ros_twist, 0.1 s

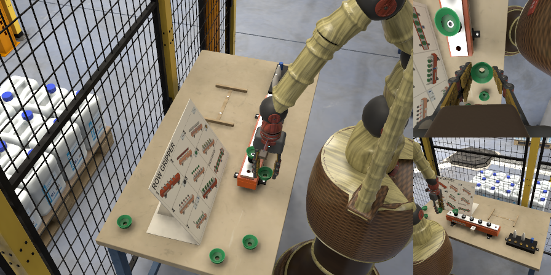R 296 204 986, 0 2 -100, -94 -34 -1, 47. Base. Camera -142 1054 2136, 44 -54 -72, -79 -61 -2

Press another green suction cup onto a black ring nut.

twist: {linear: {x: 0.139, y: -0.169, z: 0.063}, angular: {x: 0.00, y: 0.00, z: 0.00}}
gripper: {position: 0.037}
cmd_vel: {linear: {x: 0.000, y: 0.000}, angular: {z: 0.00}}
